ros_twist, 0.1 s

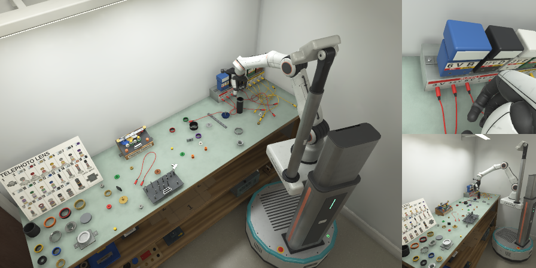R 662 221 937, -25 16 -96, 89 -35 -29, 7, tips 24 47 154, 25 87 157, 9 62 105, -14 57 93, -30 56 84. Base. Camera -751 734 2110, 69 -12 -72, -24 -97 -7

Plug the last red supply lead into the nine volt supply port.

twist: {linear: {x: -0.158, y: 0.237, z: 0.001}, angular: {x: 0.10, y: 0.11, z: 0.73}}
gripper: {position: 0.006}
thumb: {thumb_x: 0.000, thumb_y: 0.000, thumb_z: 0.000}
index: {index_x: 0.000, index_y: 0.000, index_z: 0.000}
middle: {middle_x: 0.000, middle_y: 0.000, middle_z: 0.000}
ring: {ring_x: 0.000, ring_y: 0.000, ring_z: 0.000}
little: {little_x: 0.000, little_y: 0.000, little_z: 0.000}
cmd_vel: {linear: {x: 0.000, y: 0.000}, angular: {z: 0.00}}
